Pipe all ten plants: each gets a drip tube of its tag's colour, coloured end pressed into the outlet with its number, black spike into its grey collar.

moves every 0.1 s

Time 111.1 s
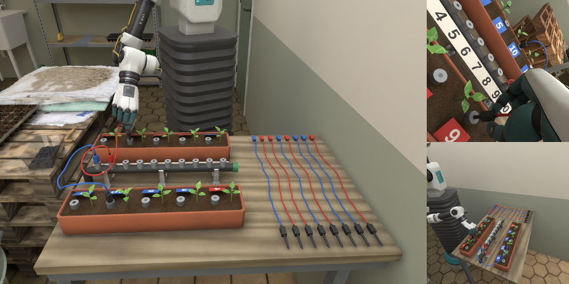C533 R433619453478597494524500403006t513532623i516560625m506546563r489544556l478542551e409586552

R497491501506497477500
R499494500503498485500t501500500m500499504l501499504
Rt501499501i500501500m500500504r500500502l501499503
Rt502499501m500499506r501497504l501498504
Rm500500504r500499504l501499505
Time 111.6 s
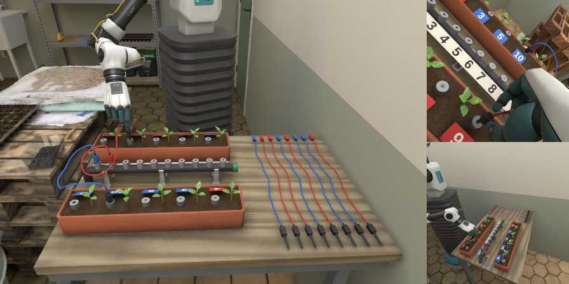C533 R433617453500600499527499404007t514531624i515562625m507545568r490542559l478540555e393574550

hold
Rm500500502r500500502
Rm500500502r500500502l500500502
R500500500r500500502
Rm500500502r500500502
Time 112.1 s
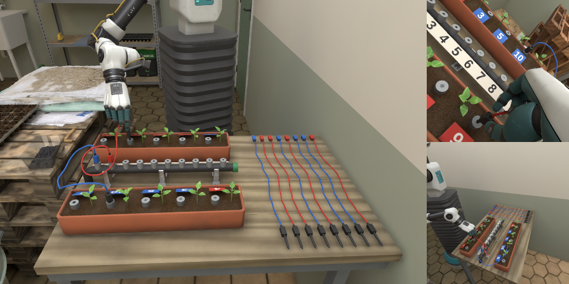C533 R432617453500600499527499404007t515531624i515562625m507545572r490541564l478539559e393574550

Rr500500502
hold
Rm500499501r500499501
Rt500505500i500496500
R501498500
Rt500505500i500496500
Rt500502500i500497500
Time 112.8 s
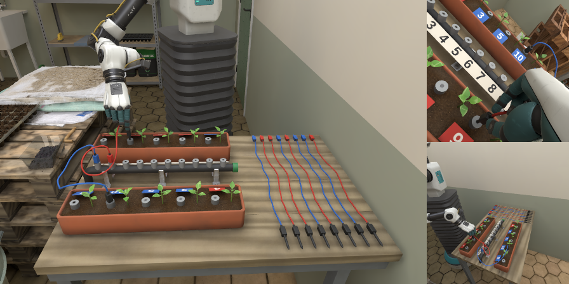C533 R432617453500600499527499404000t515536624i516559625m507543574r490540566l479539560e393574550

R501498500t501508498i501493498r500500499l500500499
R501499500t500502500i500498500r500500501l501500500
R501500500t501510497i502491497m500500499r500500499l500500499
R501501500t502521491i504480491m500500497r500500497l500500497
R501504501t503529486i505473486l501500497
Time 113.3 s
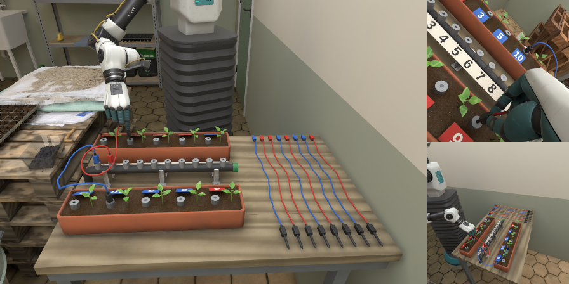C533 R432617453500600499527499404000t516540624i516555625m507544573r490540565l478539558e393574550

R501507501t502523490i504479490m500500497r500500497
R501512502t501519492i503482492m500500497r500500497l501501498
R500516502m500500497l501500498
R500519502t500518493i501483493m500500497r500500497l500500498
R501520502t501516493m500500497r500500497l500500498
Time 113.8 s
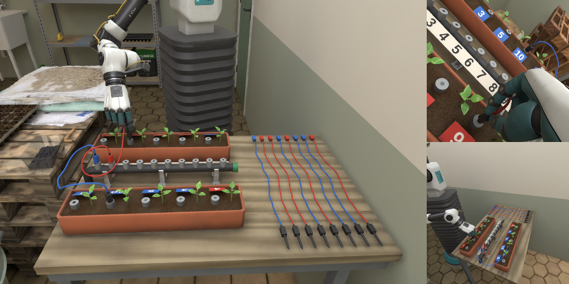C533 R432620453500600498527498404000t512544622i526550624m507544568r490540560l479540555e395576551

R501516502t505514494i494489495m500500497l500500498
R499511503t506512495i495490495m500500497r500501498l500501498
Rt507509497i496493497m500500497r500501498l500501498
R496510502502501501500t508507498i497494497m500501498
R496510501t509505499i499494498r500501499l500501499
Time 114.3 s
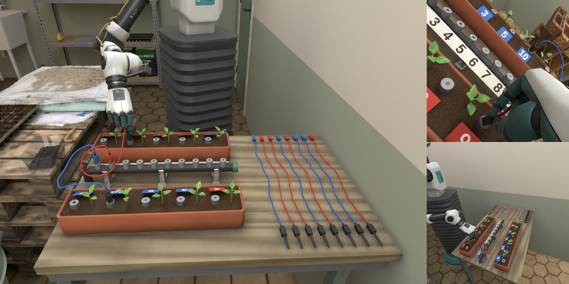C533 R434622453501600498527498404000t507543622i519552624m507544564r490541557l478541552e396577552

Rt509504500i499496498m500501499
Rr499502499
Rt508503500i499496498m499500500r499501500
R497508502t507497501i499501500m500499504r500499502l501499503
R498506501t507490502i498507501m500498506r500498506
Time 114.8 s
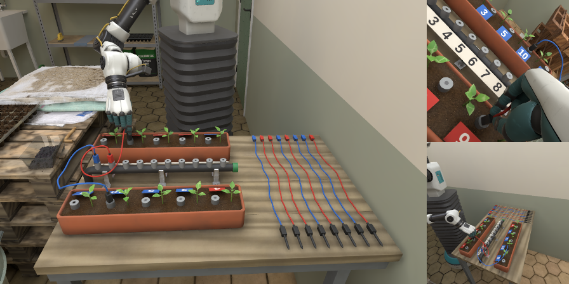C533 R433622453501600498527498404000t509543622i517555625m506545564r490542557l478541552e396577551

R500503501501500500500t506487503i498509501m500499507r500499505l500498505
R501497502500500500500t506485502i498511501l500499503
R503488502t505486502i498509501r500500502
R506477501500499501500i499504500m500500502r500500502l500500502
R509469501501498502500t500500501i499500500m500500502r500500502
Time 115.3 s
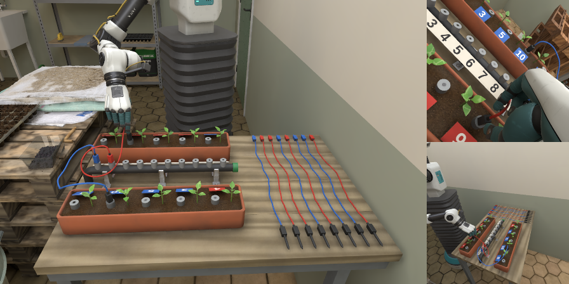C533 R433618453500600499527499404013t516527624i515565625m506544571r490540563l478539557e394575551

R515468502503496501500t499503500i500498500m500500502r500500502
R524472504505494500500m500500502r500500502l501500502
R535481507506491498500r500500502
R545489510507489495500
R550495511507488493500
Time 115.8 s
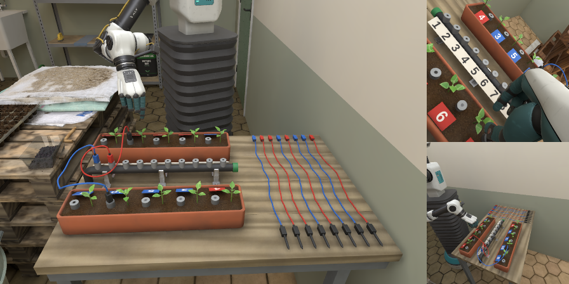C533 R447607456502600507539506408009t515530624i515564626m506543574r490540566l479539559e402578544

R552498511507487492500
R553499512508486492500
R552499512508486493500
R552499511507486493500
R552499511507486492500
